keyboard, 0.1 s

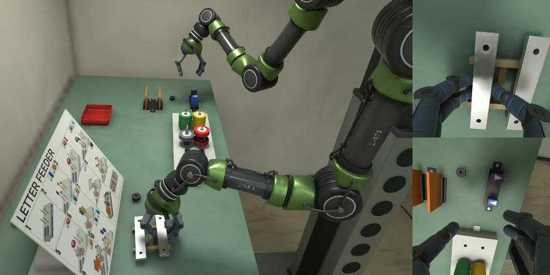R -19 595 1399, 0 100 0, 94 0 34, 62, tips 0 -40 145, 12 39 147, -12 39 147. L -56 748 637, 0 100 0, -98 0 -20, 22, tips 0 20 145, 12 -18 146, -12 -18 147. Base. Camera 773, 5 55 83, 100 -9 0

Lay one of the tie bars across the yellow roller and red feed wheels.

L> d3 r9 w14 x16
